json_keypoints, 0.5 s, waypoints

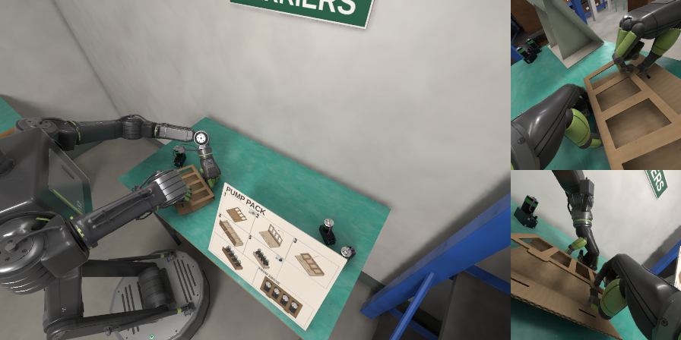R 377 67 838, 56 4 -83, 83 2 56, 0, tips 18 33 109, 20 48 102, 7 45 62, -10 43 56, -22 42 51. L 464 114 799, -29 -3 -96, -8 100 0, 19, tips 16 -23 107, 17 -70 108, 6 -43 74, -10 -40 66, -22 -39 60. Base. Camera 374 -597 1675, 29 58 -76, 87 -49 -5
{"right": {"points": [310.0, 62.3, 937.4, 368.4, 66.8, 832.2, 385.0, 67.2, 843.3], "thumb": [18.3, 33.3, 108.9], "index": [20.4, 48.1, 101.9], "middle": [6.6, 45.1, 62.4], "ring": [-10.3, 42.8, 55.8], "little": [-21.8, 41.7, 51.1]}, "left": {"points": [498.9, 117.1, 913.7, 462.3, 133.4, 798.9, 465.4, 94.5, 799.1], "thumb": [15.6, -22.6, 106.5], "index": [16.8, -70.3, 108.2], "middle": [6.0, -43.2, 74.3], "ring": [-9.6, -39.9, 65.6], "little": [-21.5, -38.7, 59.7]}, "base": [0.0, 0.0, 0.000]}

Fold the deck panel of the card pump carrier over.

{"right": {"points": [312.6, 62.2, 935.8, 370.9, 65.7, 830.5, 387.5, 66.1, 841.6], "thumb": [20.3, 57.3, 89.9], "index": [20.4, 42.0, 103.9], "middle": [6.6, 45.2, 62.4], "ring": [-10.4, 43.0, 55.4], "little": [-21.4, 41.7, 51.2]}, "left": {"points": [497.2, 117.0, 913.4, 461.1, 123.7, 798.7, 462.7, 103.8, 798.8], "thumb": [17.7, -37.7, 101.5], "index": [20.0, -53.5, 100.9], "middle": [6.0, -43.2, 71.8], "ring": [-9.6, -39.9, 62.6], "little": [-20.5, -39.2, 56.6]}, "base": [-0.1, 0.0, 0.000]}
